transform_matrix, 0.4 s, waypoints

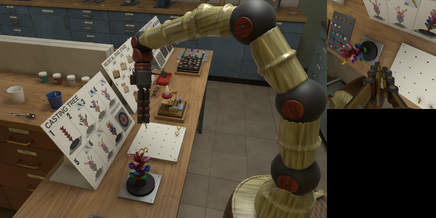R 538 -161 1034, -9 41 -91, 40 -82 -41, 3. Base. Camera 281 589 1594, 19 -81 -55, -97 -23 0
matrix: 0.912 0.399 -0.094 0.538 0.400 -0.819 0.412 -0.161 0.087 -0.413 -0.906 1.034; gripper: 0.003
base: 0.000 0.000 0.000

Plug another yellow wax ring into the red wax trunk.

matrix: 0.829 0.507 -0.235 0.551 0.538 -0.608 0.584 -0.067 0.154 -0.611 -0.777 1.052; gripper: 0.000
